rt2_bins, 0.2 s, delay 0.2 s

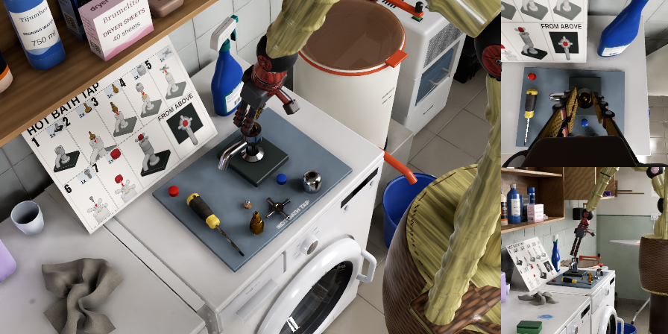R 615 171 168, 31 9 -95, 30 -95 1, 33. Camera -269 647 1296, 54 -28 -79, -52 -85 -5

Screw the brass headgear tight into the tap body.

0 120 133 130 119 131 155 178
